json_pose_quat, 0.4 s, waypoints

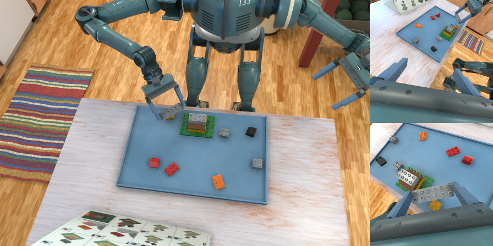R 448 -154 861, 48 45 -75, 68 -73 0, 95. L 380 348 977, 33 -69 -64, -90 -44 1, 110. Base. Camera 974 49 1735, -48 -14 -87, -18 98 -6
{"right": {"position": [0.448, -0.154, 0.861], "rotation": [0.131, -0.871, -0.343, -0.326], "gripper": 0.095}, "left": {"position": [0.380, 0.348, 0.977], "rotation": [0.228, 0.769, -0.479, 0.356], "gripper": 0.110}, "base": [0.000, 0.000, 0.000]}

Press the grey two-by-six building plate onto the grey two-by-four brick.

{"right": {"position": [0.449, -0.094, 0.884], "rotation": [0.057, -0.925, -0.140, -0.350], "gripper": 0.085}}
